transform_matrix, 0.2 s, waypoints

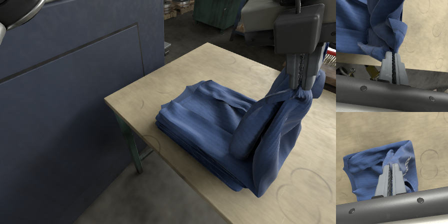R 417 -301 1134, 19 -17 -97, -70 -72 -1, 4. L 299 -187 1118, -2 -48 -88, -65 -67 37, 3. Base. Head 0 49. Camera 118 0 1255, 66 0 -75, 0 -100 0
right matrix: 0.693 -0.696 0.190 0.417 -0.674 -0.718 -0.173 -0.301 0.257 -0.009 -0.966 1.134; gripper: 0.004
left matrix: 0.764 -0.646 -0.016 0.299 -0.573 -0.666 -0.478 -0.187 0.298 0.374 -0.878 1.118; gripper: 0.003
base: 0.000 0.000 0.000
head: 0.000 0.850

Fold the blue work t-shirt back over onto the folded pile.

right matrix: 0.687 -0.702 0.189 0.416 -0.680 -0.712 -0.174 -0.302 0.257 -0.009 -0.966 1.135; gripper: 0.003
left matrix: 0.764 -0.645 -0.016 0.299 -0.572 -0.666 -0.478 -0.188 0.298 0.374 -0.878 1.118; gripper: 0.001
